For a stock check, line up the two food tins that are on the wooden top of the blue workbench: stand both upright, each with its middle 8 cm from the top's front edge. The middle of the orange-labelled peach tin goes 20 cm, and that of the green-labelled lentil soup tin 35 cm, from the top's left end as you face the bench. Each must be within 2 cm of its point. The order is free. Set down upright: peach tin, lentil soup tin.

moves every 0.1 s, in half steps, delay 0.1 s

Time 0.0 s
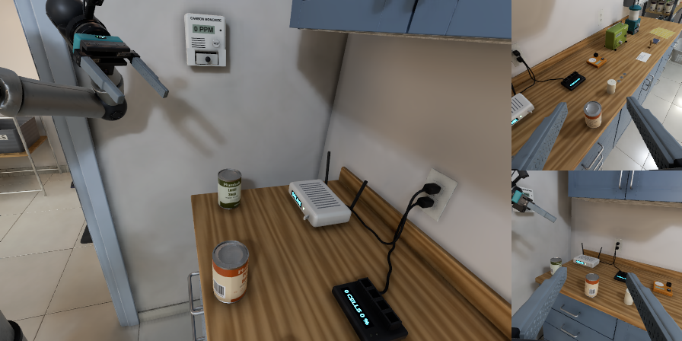C529 R412539268575507566566500425080e322584239 L453532363572550451447494416080e399556430

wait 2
L506504501500498502500
L514510503497498505500
L523518507496496507500e506514491
L531524508496494511500e513520484
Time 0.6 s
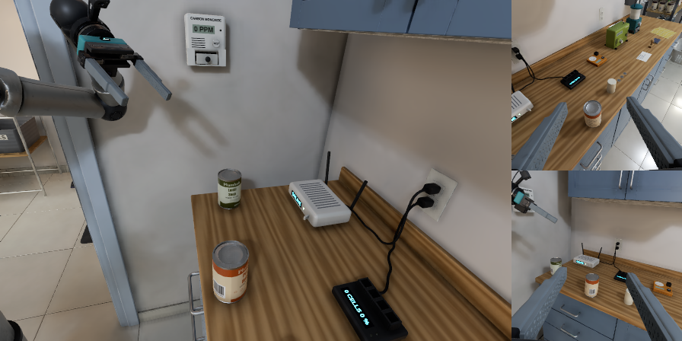C529 R412539268575507566566500425080e322584239 L455533363571551451448491415080e399556430

L538534506495492513500e514520482
L544544505494490517500e514522480
L547554501496490520500e517524477
L549564498498490522500e520524471
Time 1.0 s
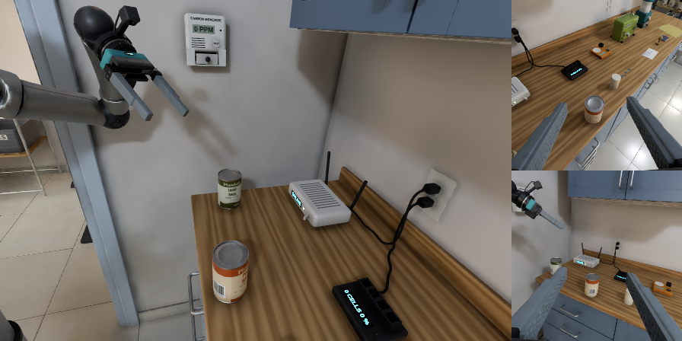C529 R412539268575507566566500425080e322584239 L464542365568557454455482413080e402561427

L551572492500490522500e521526467
L548580485503492523500e524526464
L543586478505494524500e526524460
L539588471510494522500e527522458
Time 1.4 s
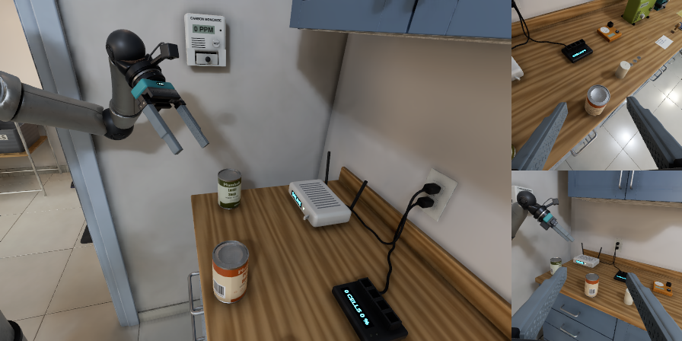C529 R412539268575507566566500425080e322584239 L474558362559569458464476410080e406566420

L533590466512496523500e527518458
L526586462514498521500e530514453
L520582463519498518500e528512455
L516574462520500514500e525508458
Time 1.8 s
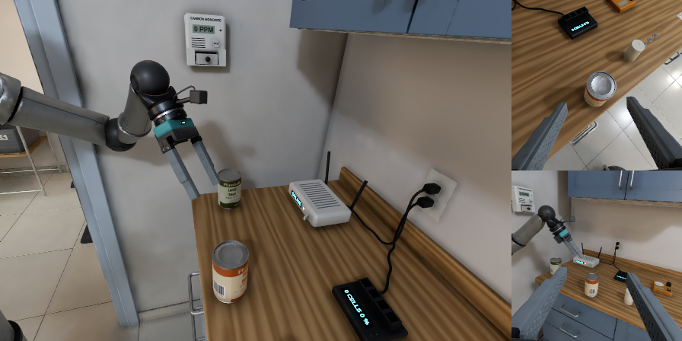C529 R412539268575507566566500425080e322584239 L481578354547582467470480407080e413570410

L511566466520500512500
L508556471521502508500
L507546475519502506500
L504538478515502505500
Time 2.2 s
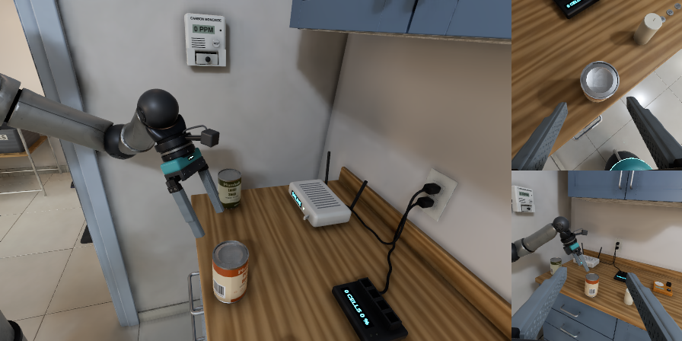C529 R412539268575507566566500425080e322584239 L483591347540590480470492405080e418571402

L503528484512502502500
L502518490510502502500
L501510494
hold
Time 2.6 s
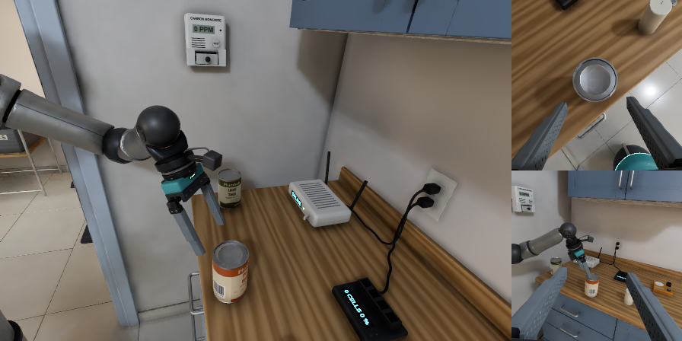C529 R412539268575507566566500425080e322584239 L484597344537592488469500405080e420572396

hold
hold
L509514498e502490509
L519532496e504488509
L530550494e503500496
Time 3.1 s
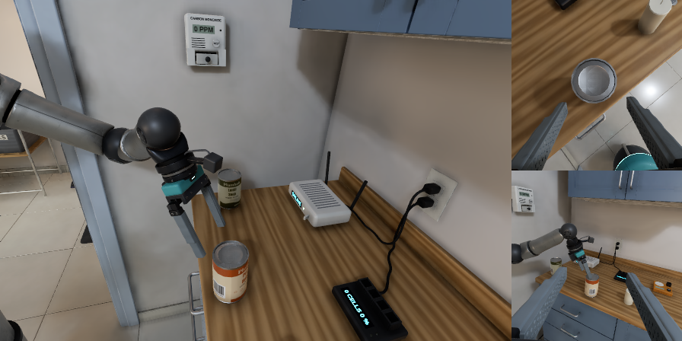C529 R412539268575507566566500425080e322584239 L484598344537592488469500405080e421571396

L536562491
L539566488
L537564487
L528550491
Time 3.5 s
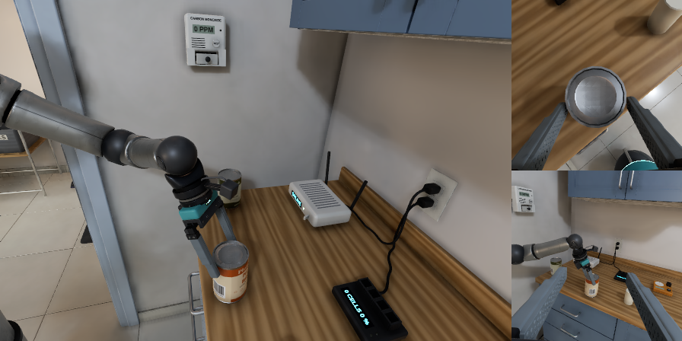C529 R412539268575507566566500425080e322584239 L492611342537592488469500405080e421572393

L520534494
L511518498
hold
hold
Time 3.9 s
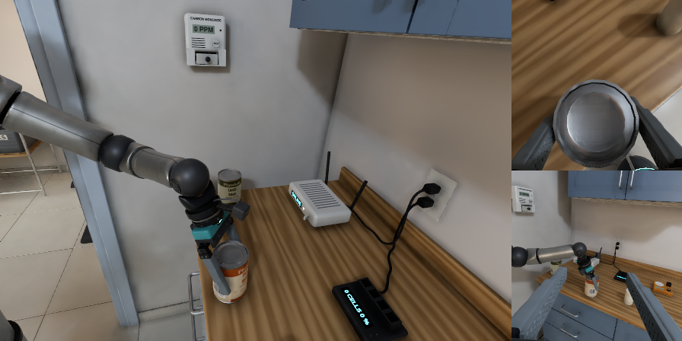C529 R412539268575507566566500425080e322584239 L496619340537592488469500405080e422574389

L498498500500500500460
L500500500500500500460
L500500500500500500460
L500500500500498500490
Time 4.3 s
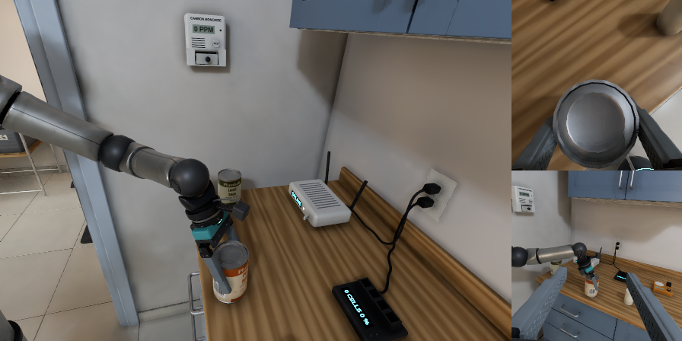C529 R412539268575507566566500425080e322584239 L496619340537592488469500405074e422574389

L500500500500498500490
L500500500500500500490
hold
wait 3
L500484502
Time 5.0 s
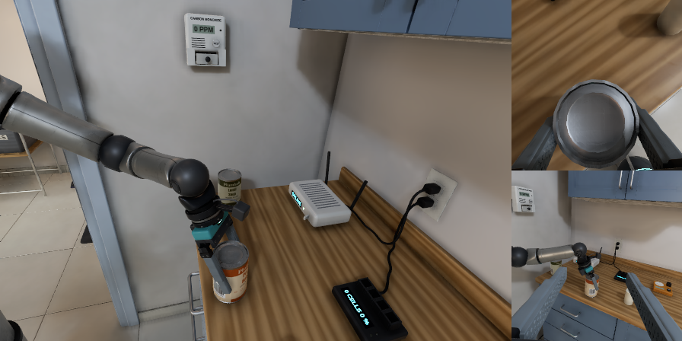C529 R412539268575507566566500425080e322584239 L496619340537592488469500405074e422574389

L499468504
L500456508500496498500
L498458512500494500500
L498472508
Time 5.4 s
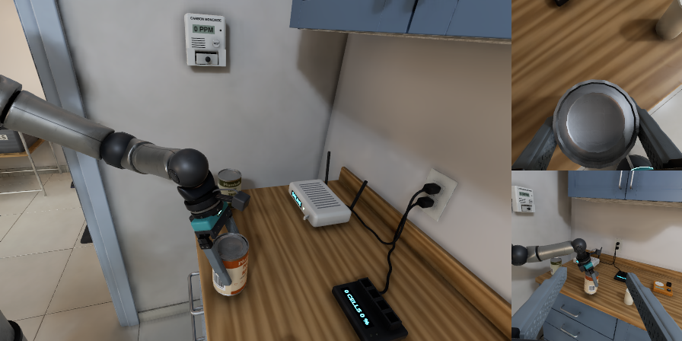C529 R412539268575507566566500425080e322584239 L496613342538592489471500404074e422572390

L499488504
hold
hold
L497492514500496498500
L495486534500492498500
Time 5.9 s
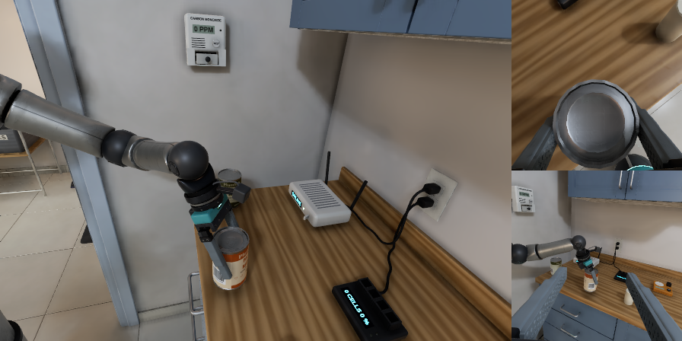C529 R412539268575507566566500425080e322584239 L496611343537592489472500404074e423571391

L490488557500486500500
L487494575500480502500
L484498591500476500500
L482498598500474500500e467494561
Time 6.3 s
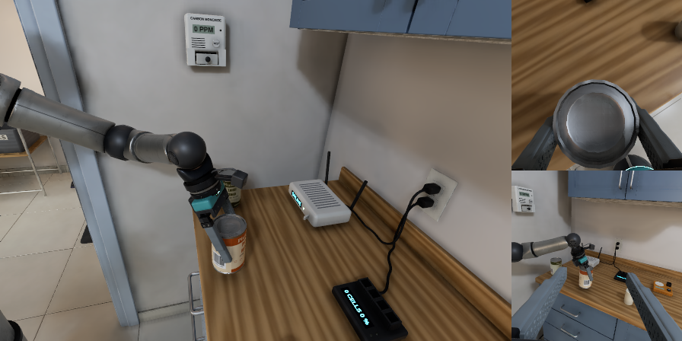C529 R412539268575507566566500425080e322584239 L494609354539592493482500402074e420570399

L482498600500472500500
L484500597500472500500
L486504591500476500500
L486510577500482500500
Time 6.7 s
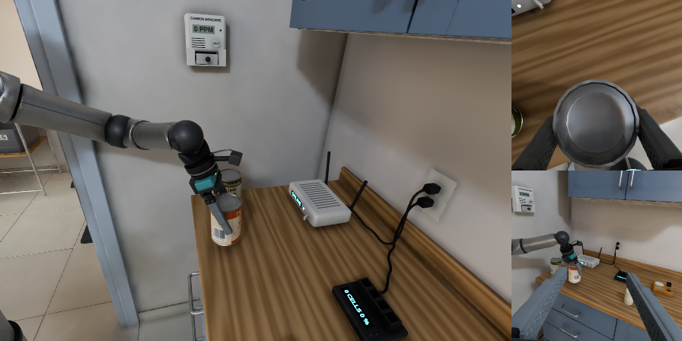C529 R412539268575507566566500425080e322584239 L491609375540592501502500400074e413568413

L490526551502486500500
L494540529502490500500
L498540512
L499528504500498500500
